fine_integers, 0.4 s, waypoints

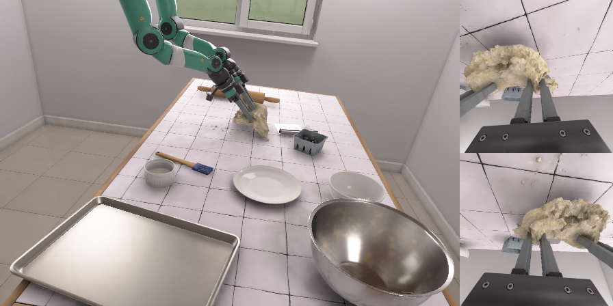R 433 -16 974, 65 10 -75, -7 100 7, 15. L 439 101 973, 64 -18 -75, 19 98 -7, 13. Base. Camera 449 -1204 1436, -6 88 -47, 99 12 9
43282,-1637,97407,-585,24287,1138,1462,43885,10147,97347,1964,24202,-1759,1350,0,0,0

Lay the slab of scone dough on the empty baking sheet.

42620,-1187,102837,763,22337,769,1074,44672,10517,102749,3118,22307,-2604,965,-15,-17,0
